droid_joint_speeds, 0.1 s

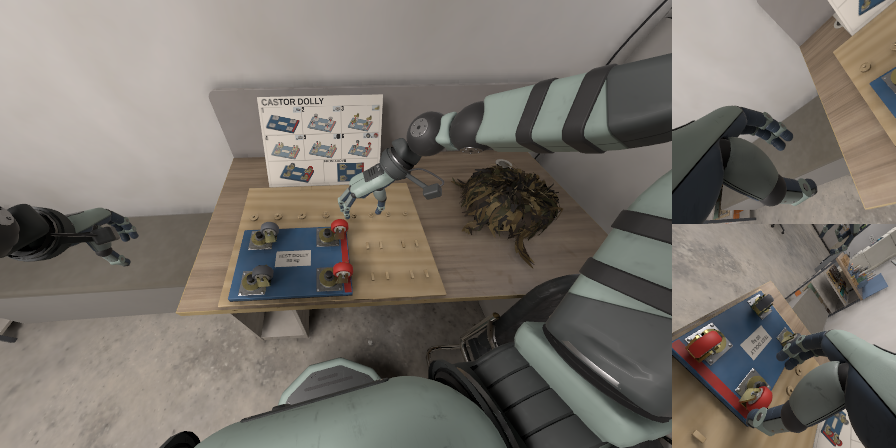R joints 159 24 6 113 -17 -42 -73, 437 -149 211, 0 0 -100, 15 99 0, 58, tips 13 4 104, 20 74 106, 5 75 105, -8 34 55. L joints 168 59 44 130 76 -7 -18, 417 302 251, 0 0 -100, -98 -18 0, 45, tips 12 -10 105, 19 -68 105, 5 -68 106, -8 -34 55. Torso joints 617. Base. Camera 126 -16 593, 60 -14 -79, -22 -97 0

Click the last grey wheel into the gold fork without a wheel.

done
